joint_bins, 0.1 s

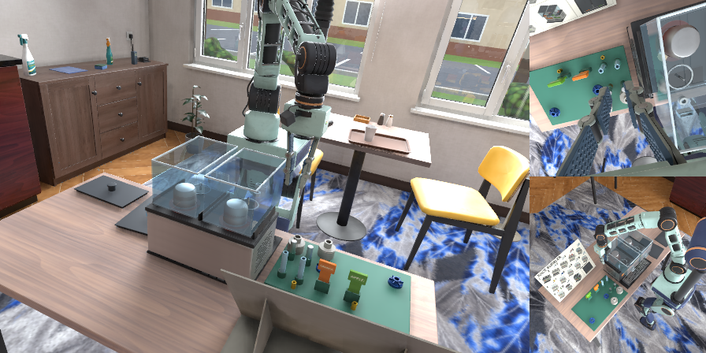R joints -15 21 21 96 -8 65 39, 441 258 327, -1 0 -100, -1 -100 0, 22. Torso joints 348. Base. Camera 1190 428 691, -85 -29 -44, -37 92 11

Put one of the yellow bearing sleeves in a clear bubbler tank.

120 139 127 121 124 126 136 41 128 128 128 128
